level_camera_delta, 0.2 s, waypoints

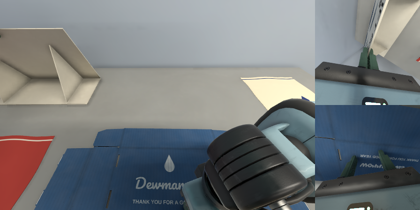R 98 368 92, -3 100 8, -95 0 -32, 60. L -493 129 473, -26 84 48, 1 50 -86, 3. Base. Head 0 42. Camera 384, 0 67 74, 100 0 0

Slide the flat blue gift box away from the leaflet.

R500500500 L500501500500500499540 B500500500 E500499
